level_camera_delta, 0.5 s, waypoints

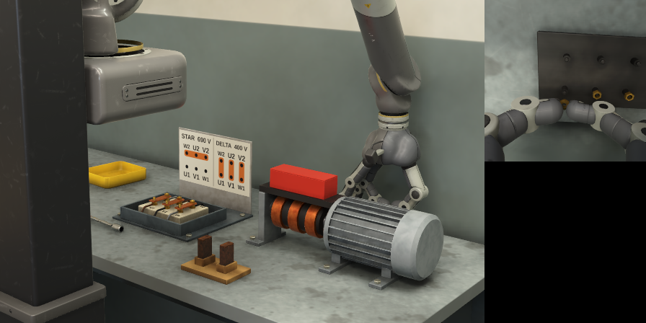R 311 519 1583, 3 100 4, -77 0 63, 2, tips 0 -15 158, 30 100 174, 0 11 161, -30 100 174. Base. Camera 573, 0 26 97, 100 -1 0

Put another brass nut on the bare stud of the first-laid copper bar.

R416396455500514500498t500504498i500500500m500495497r500500500 B500500500
